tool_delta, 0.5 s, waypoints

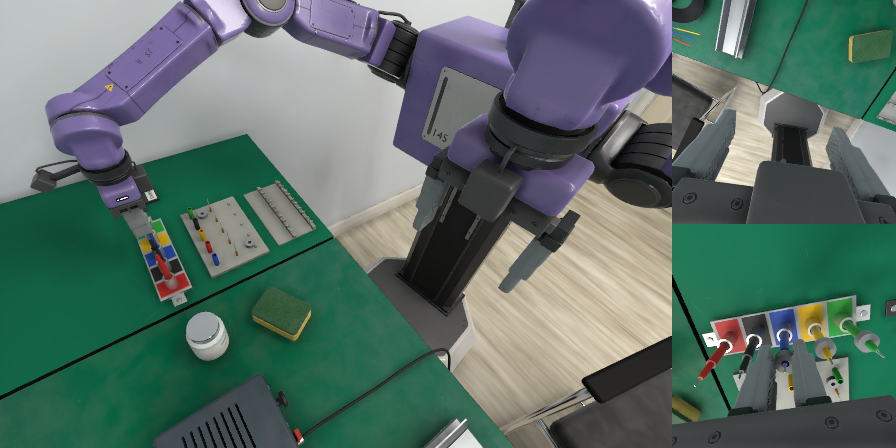R -332 490 416, 0 100 0, -57 0 82, 20. L 155 260 215, 0 100 0, -70 0 71, 94. Base. Camera 600, 6 74 67, 100 -7 0

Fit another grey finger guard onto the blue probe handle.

R500500513500500500495 L500500500 B500500500
